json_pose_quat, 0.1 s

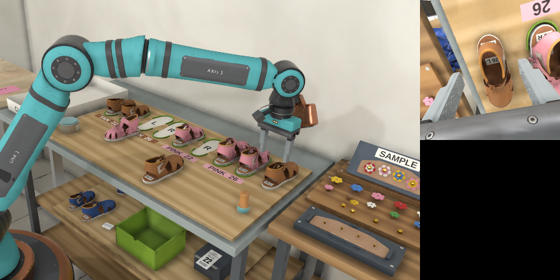R 718 -550 125, 0 0 -100, -7 100 0, 70. Base. Camera -169 -1122 675, 65 61 -45, 71 -71 7
{"arm": {"position": [0.718, -0.550, 0.125], "rotation": [0.001, -0.033, 0.999, 0.001], "gripper": 0.070}, "base": [0.000, 0.000, 0.000]}

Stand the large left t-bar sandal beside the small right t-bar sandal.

{"arm": {"position": [0.733, -0.549, 0.102], "rotation": [0.001, -0.035, 0.999, 0.001]}}
